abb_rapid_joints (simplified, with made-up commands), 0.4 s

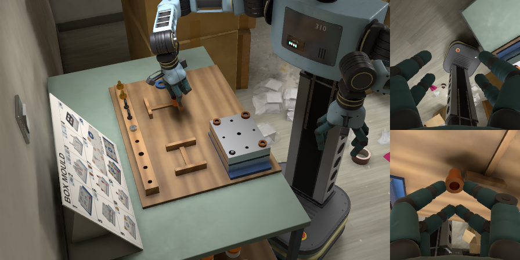R joints 79 65 -76 106 -84 101 -33, 417 -285 119, -20 5 -98, -25 -97 0, 19, tips 19 -18 131, 19 17 131, -19 7 127, -19 -6 128. L joints 110 66 -89 111 -75 105 -20, 420 278 247, -1 0 -100, 39 -92 0, 61, tips 19 39 131, 19 -39 131, -19 -38 131, -19 38 131. Torso joints 727. Base. Camera 1223 560 1037, -53 -51 -68, -67 74 -4
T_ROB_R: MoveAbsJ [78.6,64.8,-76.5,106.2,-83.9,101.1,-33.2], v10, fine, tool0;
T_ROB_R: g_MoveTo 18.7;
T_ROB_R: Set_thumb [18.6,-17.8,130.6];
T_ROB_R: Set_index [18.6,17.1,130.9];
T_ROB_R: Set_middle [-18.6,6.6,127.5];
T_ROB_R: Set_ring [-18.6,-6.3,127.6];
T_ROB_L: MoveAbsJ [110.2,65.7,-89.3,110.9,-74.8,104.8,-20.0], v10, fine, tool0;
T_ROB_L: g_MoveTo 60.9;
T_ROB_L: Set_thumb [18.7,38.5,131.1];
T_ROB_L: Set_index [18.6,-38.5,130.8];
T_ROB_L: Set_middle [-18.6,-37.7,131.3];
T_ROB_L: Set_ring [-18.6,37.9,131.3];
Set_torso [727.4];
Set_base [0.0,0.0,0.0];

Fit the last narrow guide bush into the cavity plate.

T_ROB_R: MoveAbsJ [81.4,43.5,-76.1,99.3,-83.5,102.4,-18.4], v300, fine, tool0;
T_ROB_R: g_MoveTo 3.9;
T_ROB_R: Set_thumb [18.6,-8.9,127.7];
T_ROB_R: Set_index [18.6,1.3,124.9];
T_ROB_R: Set_middle [-18.6,3.2,126.0];
T_ROB_R: Set_ring [-18.6,-3.0,126.1];
T_ROB_L: MoveAbsJ [110.2,65.8,-89.3,111.0,-74.8,104.8,-20.0], v10, fine, tool0;
T_ROB_L: g_MoveTo 61.3;
T_ROB_L: Set_ring [-18.6,38.0,131.3];
Set_base [0.1,0.1,0.0];
